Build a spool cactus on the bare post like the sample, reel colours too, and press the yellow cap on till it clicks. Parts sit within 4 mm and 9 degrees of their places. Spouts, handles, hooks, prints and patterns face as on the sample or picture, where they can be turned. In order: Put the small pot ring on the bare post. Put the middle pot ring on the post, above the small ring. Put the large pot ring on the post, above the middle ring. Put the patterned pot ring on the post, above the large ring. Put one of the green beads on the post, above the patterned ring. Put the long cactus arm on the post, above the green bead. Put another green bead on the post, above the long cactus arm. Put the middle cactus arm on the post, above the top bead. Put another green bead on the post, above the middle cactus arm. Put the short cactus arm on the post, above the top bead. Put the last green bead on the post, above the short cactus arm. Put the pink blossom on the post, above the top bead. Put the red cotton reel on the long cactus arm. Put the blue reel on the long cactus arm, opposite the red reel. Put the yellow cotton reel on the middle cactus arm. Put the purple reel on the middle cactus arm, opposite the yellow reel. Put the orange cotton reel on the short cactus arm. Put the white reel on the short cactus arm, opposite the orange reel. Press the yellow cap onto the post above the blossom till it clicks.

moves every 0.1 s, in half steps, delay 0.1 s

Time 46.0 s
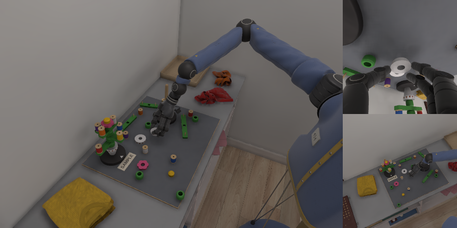C540 R489724487456586474535490407043t500466677i515537679m485527677e609620575

R513400541e546462515
R514398543e548470515
R514402545e548472515
R514402545e545474512
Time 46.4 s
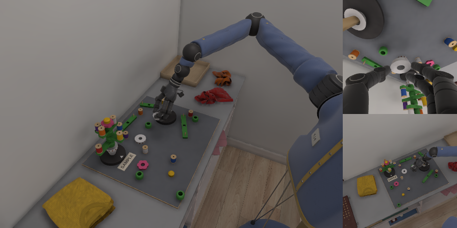C540 R492706496456586474535490407043t500466677i515537679m485526677e617614577

R514398543e543472510
R514402543
R515404550
R520412557
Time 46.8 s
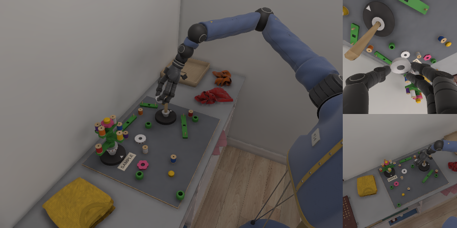C540 R495685506456586474535490407043t500466677i515537679m485526677e626608580

R524430568
R525454574e548502513
R522480569e545508512
R518502554e533516510
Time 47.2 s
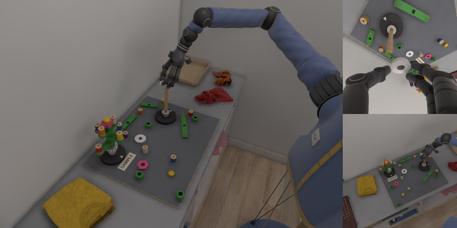C540 R500673523456586474536490407043t500466677i515537679m485526677e639607583

R511514530e519516508
R504512509
R502506500
R502502498
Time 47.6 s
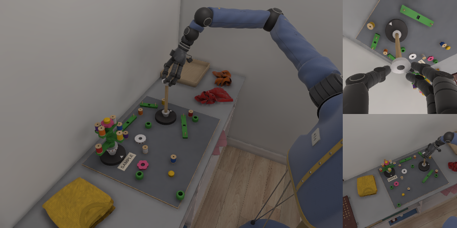C540 R501676528457586474536490407043t500466677i515537679m485526677e641609584

hold
hold
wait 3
R502500500498500500500
R502504502496500499500
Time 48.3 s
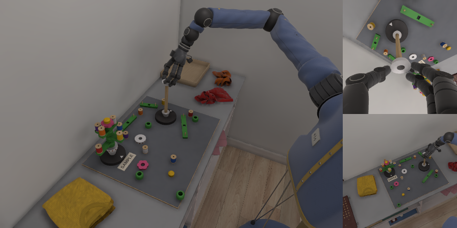C540 R501676528457586474535490407043t500466677i515537679m485526677e641609584

R502508502
R500510500
R500510498
R503512496
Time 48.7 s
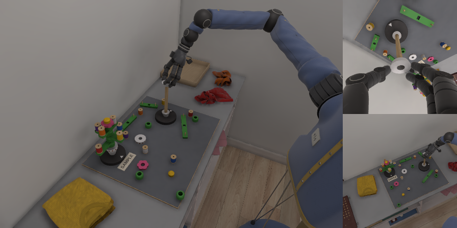C540 R501679529457586473535488407043t500466677i515537679m485526677e641611584

R503522496
R502536498
R500556498
R500570498e503522505
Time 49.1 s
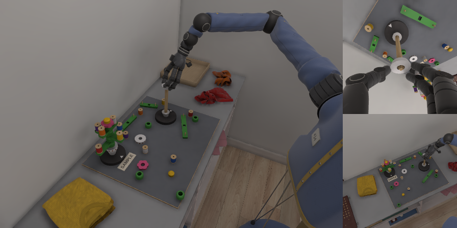C540 R501686529457586473535488407043t500466677i515537679m485526677e641614585

R503580496e498522502
R503582496e501526504
R502584498e499528504
R502582498e494524501
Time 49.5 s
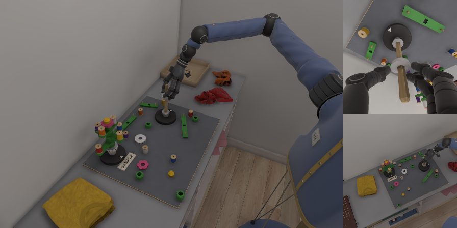C540 R501704529457586473535488407043t500466677i515537679m485526677e641618585

R502574498
R503566496
R503552496
R502540498
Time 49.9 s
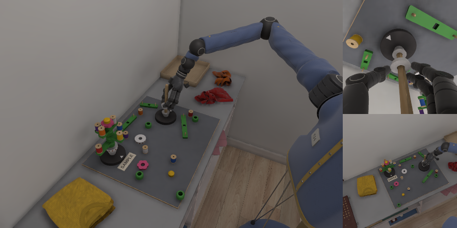C540 R501719529457586473535488407043t500466677i515537679m485526677e639622585

R502526498
R502514498
R502506498
hold
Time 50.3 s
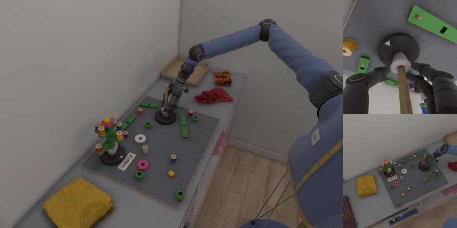C540 R501726529457586473535488407043t500466677i515537679m485526677e638624585

hold
Rt500505499i500491498
Rt500502500i500497500
Rt500499500i500501500m500501500
Rt500498500i500502500m500503500
Rt500497500i500503500m500504500
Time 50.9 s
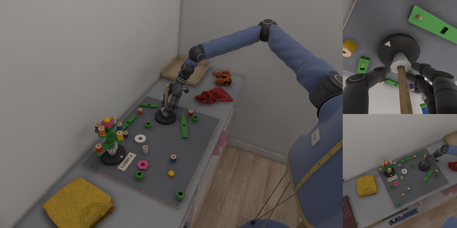C540 R501727529457586473535488407045t500465677i515538679m485527677e639624585

Rt500496500i500504500m500505500
Rt500489500i500511500m500516501
Ri500507500m500515501
Ri500503499
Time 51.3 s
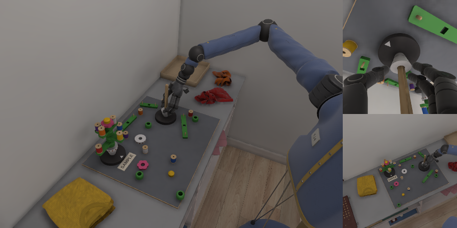C540 R501727529457586473535488407056t500460677i515543679m485534677e639624585

Rm500505500
R500494498
R500484498
R501472496m500501500
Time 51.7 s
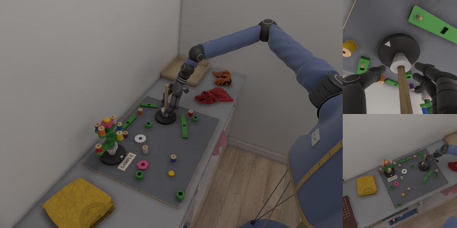C540 R501726529457586473535488407070t500453677i515546678m485545678e639624585

R497452495
R491432494500504500500e496478497
R482414488500512500500e487468494
R471406480502518500500
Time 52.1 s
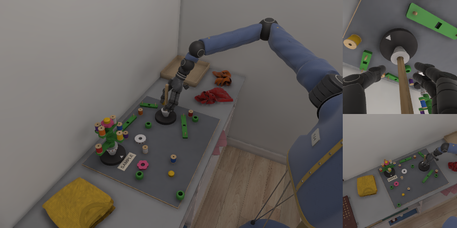C540 R500717528456586473534488407070t500453677i515546678m485545678e639622585

R456416472502522500500
R443436465502522498500
R428460452502522498500
R421484441502524500500e405472464
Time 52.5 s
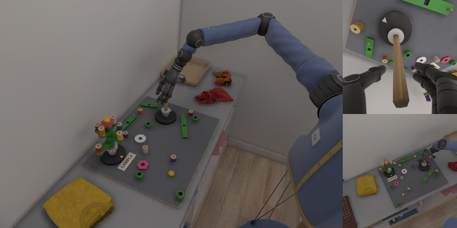C540 R491700523453586481520489403070t500453677i515546678m485545678e630614582

R426508429502524502500e404478460
R440522420502524502500
R457534413502524500500
R472540409502524500500
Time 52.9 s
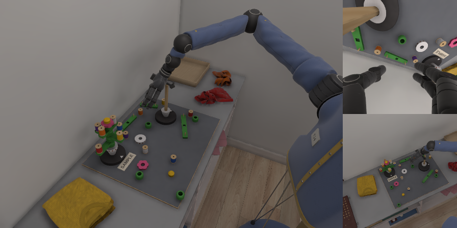C540 R475701509451586490502490401070t500453677i515546678m485545678e609609573

R485548406502524502500e415506452
R493552407502524502500e420506451
R496558420502522500500e420518449
R496562434500520500500e429524452
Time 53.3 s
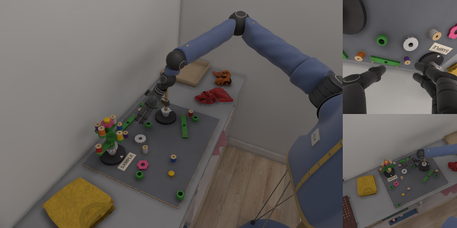C540 R470712490449586500484491402070t500453677i515546678m485545678e589609562

R496560455500516500500
R497550475502510500500
R500536490
R503520494500502500500
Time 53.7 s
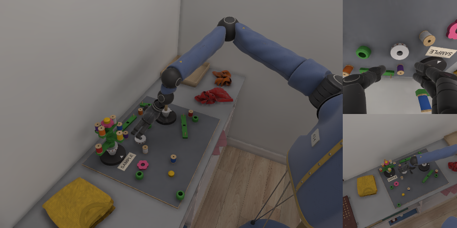C540 R469725480450586507472492404070t500453677i515546678m485545678e577614553

R503508496
hold
R500498498
hold
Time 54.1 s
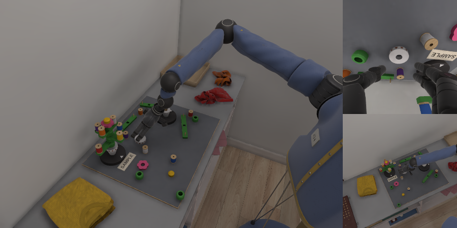C540 R469729479450586507471492405070t500453677i515546678m485545678e576616552

hold
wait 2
R502504498
R502514498
R502524498
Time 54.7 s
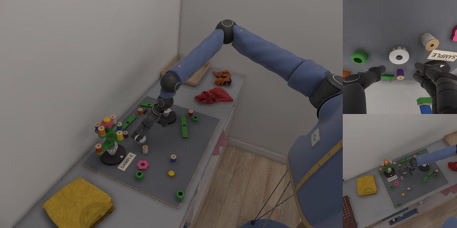C540 R469730479450586507471492405070t500453677i515546678m485545678e576616552

R500530498e496518499
R502530498e496518499
R502524498e500518502
R500516498e500518502
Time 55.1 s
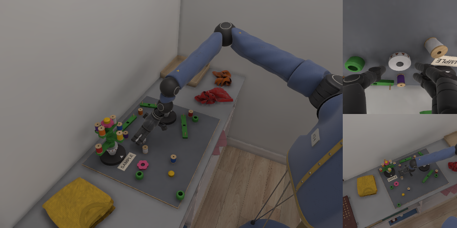C540 R469737480450587507471492405070t500453677i515546678m485545678e575619552

R500508500e502510502
R502502498
hold
hold
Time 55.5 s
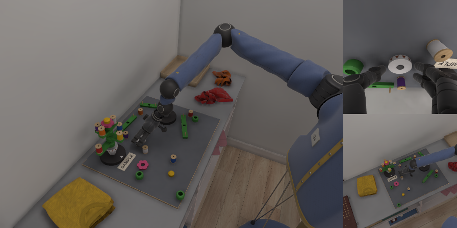C540 R469739480450586508471492405070t500453677i515546678m485545678e574621551

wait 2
Rt500504500i500496500m500496500
Rt500512500i500488500m500488500
Ri500488500m500488500
Rt500512500i500488500m500489500
Rt500502499i500498500m500499500
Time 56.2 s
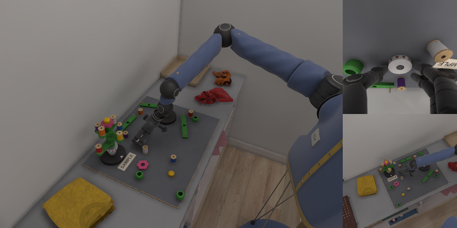C540 R469739480450586508471492405054t500461677i515539678m485537678e574621551

Rt500504498i500496499m500500499
Rt500507497i500494498m500499499
R500488500t500507498
R502474500t500508499i500491499m500496500
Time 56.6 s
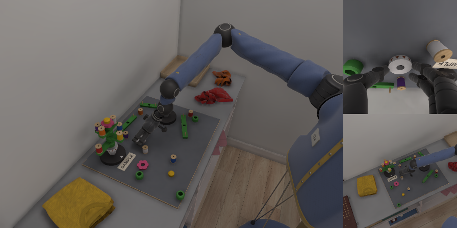C540 R469739480450587507471492405051t500463676i515539678m485533677e575621552

R507452505t500507499
R514434515500498500500i500490498
R522420526500496500500t500507499i500488498e543466530
R530414538500494500500e556460537
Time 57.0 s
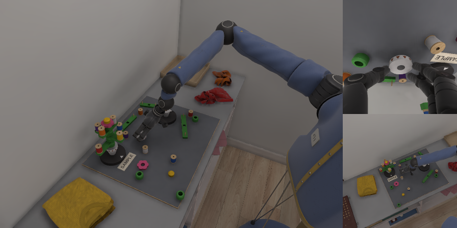C540 R470730482450586507472491404049t500464676i515540678m485530677e578617554

R532412545500494500500e564464540
R536414549500494500500e571472544
R535412551500492498500e574474542
R535414551500492498500e572476538
